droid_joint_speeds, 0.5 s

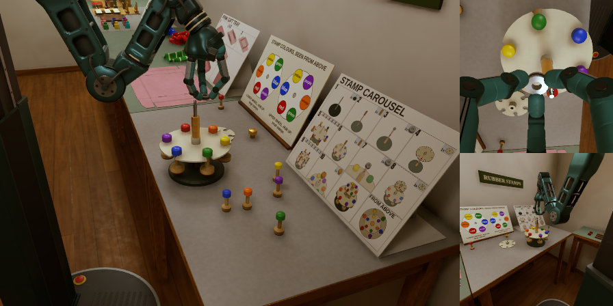R joints -6 13 134 -16 -109 -167, 428 6 1109, 0 0 -100, -95 30 -1, 19, tips 0 -18 152, 16 9 152, -15 9 152. Torso joints 827. Base. Camera 452 -903 1451, 4 87 -49, 100 -3 2

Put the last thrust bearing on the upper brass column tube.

[-0.15, -0.06, 0.18, 0.02, -0.11, -0.06, 0.97, 0.000, 0.000, 0.000, 0.000, 0.000, 0.000, 0.000, 0.000, 0.000, 0.000, 0.000, 0.000, 0.000]
